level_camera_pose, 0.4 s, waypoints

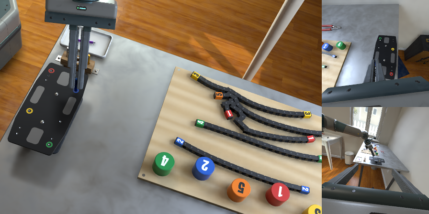R -464 597 703, 87 30 -40, -38 -12 -92, 128. L -25 759 527, 1 82 -57, -100 1 -1, 4. Camera 839, 16 83 53, 98 -19 0
R384649426587530460462488408128 L494690382501582443400501499004

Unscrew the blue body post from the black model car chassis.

L494690382522582447408501462000
